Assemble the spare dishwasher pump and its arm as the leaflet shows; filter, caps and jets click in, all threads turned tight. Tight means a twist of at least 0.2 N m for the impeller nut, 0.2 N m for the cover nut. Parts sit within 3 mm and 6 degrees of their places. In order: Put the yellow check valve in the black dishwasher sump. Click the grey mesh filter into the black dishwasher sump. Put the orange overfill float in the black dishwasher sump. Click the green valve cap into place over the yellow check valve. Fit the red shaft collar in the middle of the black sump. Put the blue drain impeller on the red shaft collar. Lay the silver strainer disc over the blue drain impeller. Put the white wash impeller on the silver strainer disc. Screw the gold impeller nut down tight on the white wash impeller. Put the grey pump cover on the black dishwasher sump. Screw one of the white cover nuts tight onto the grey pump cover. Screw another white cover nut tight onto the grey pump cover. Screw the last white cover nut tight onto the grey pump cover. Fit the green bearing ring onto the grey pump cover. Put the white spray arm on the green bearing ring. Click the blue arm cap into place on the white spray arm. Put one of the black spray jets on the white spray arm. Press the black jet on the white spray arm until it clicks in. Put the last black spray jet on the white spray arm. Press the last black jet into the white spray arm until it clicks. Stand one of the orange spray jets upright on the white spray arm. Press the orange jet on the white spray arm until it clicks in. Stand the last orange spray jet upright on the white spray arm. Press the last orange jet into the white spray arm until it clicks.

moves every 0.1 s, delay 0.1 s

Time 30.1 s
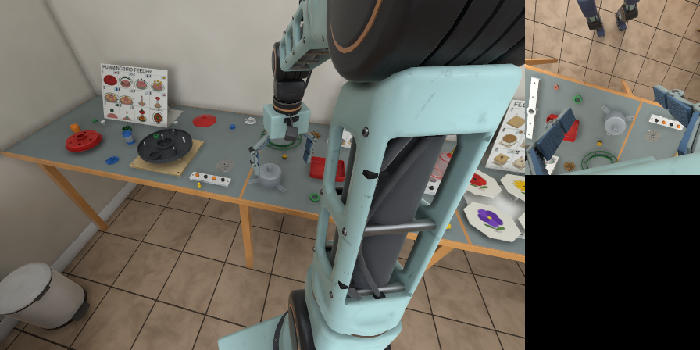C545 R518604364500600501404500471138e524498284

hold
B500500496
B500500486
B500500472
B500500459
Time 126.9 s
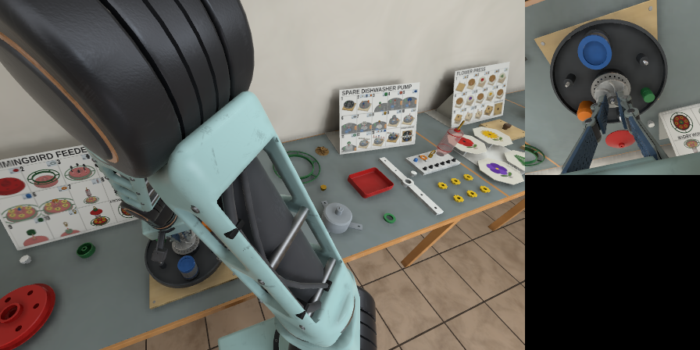C545 R444644334491596528405500470019e486506279

hold
hold
R500501500500500500510
hold
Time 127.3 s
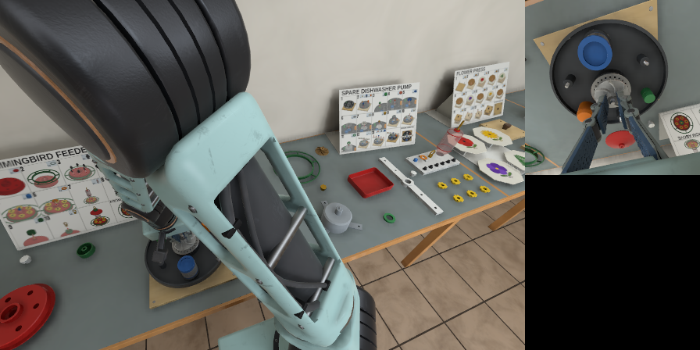C545 R444645334491596528405500470019e486507279

hold
hold
R500495501
R500486501
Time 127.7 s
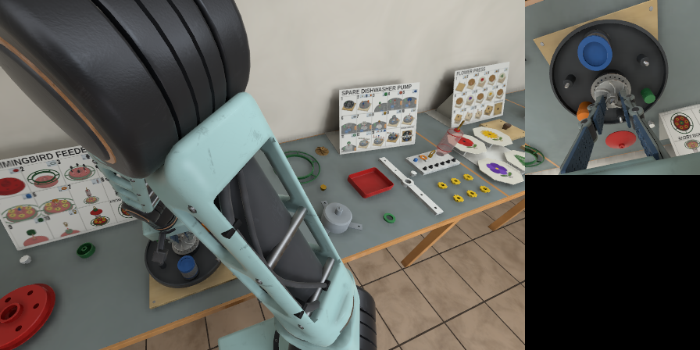C545 R444645334491596528405500470029e486507279

R505478503
R515474508499500499500
R527478516498500499500
R537488523497500499500
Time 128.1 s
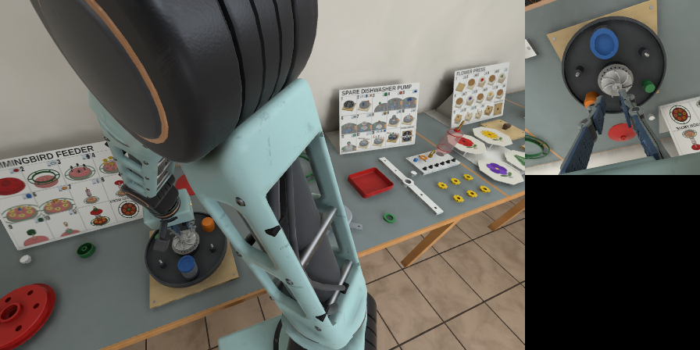C545 R448635337492596527405500469029e494503278

R544498526497500499500
R545504526497500499500
R545506527497500499503
R546507527497500499503
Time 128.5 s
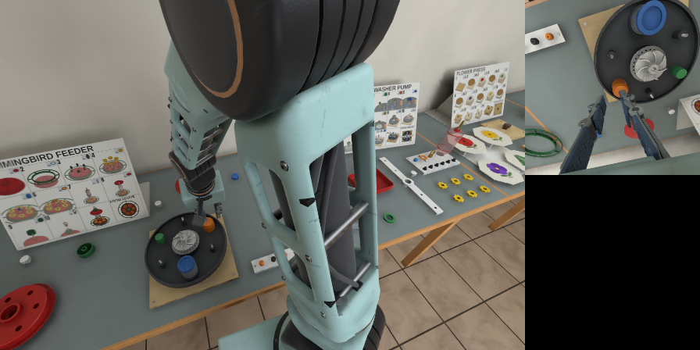C545 R467634348492597523405500469029e504501282

R546507527497500499500
R545506527497500498500
R545507527497500498500
R546508527497500499500
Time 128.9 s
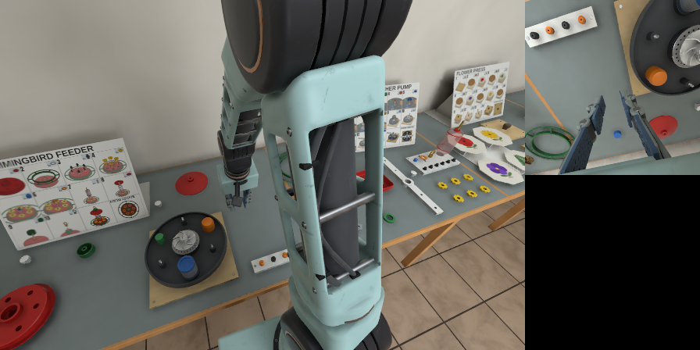C545 R488637359494598518405500469032e509502291

R546507528498500499503
R545506527498500498500
R546507527497500498500e509510525
R545507527497500499500
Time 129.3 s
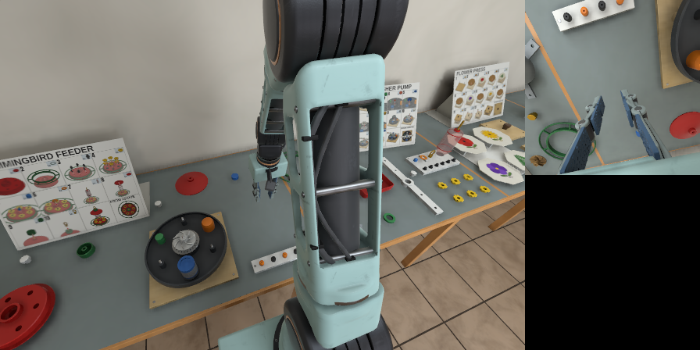C545 R508640371495599513405500469035e515505302

R545507527498500499500
R546507527498500499500
R545507527498500498503
R546507528497500498500
